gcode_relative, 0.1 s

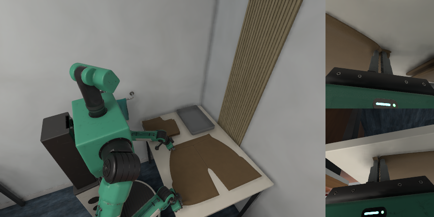R 328 -298 17, 46 -5 -88, 11 99 0, 4. L 500 83 19, 46 -5 -89, 11 99 0, 7. Base. Camera 67 -623 1080, 35 71 -62, 89 -46 -2

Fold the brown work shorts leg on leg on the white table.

T1 G91 G1 X1.1 Y0.0 Z6.9 A0.0 B0.0 C0.0 S0.0
T2 G91 G1 X0.2 Y-0.1 Z4.0 A0.1 B0.4 C0.0 S5.2
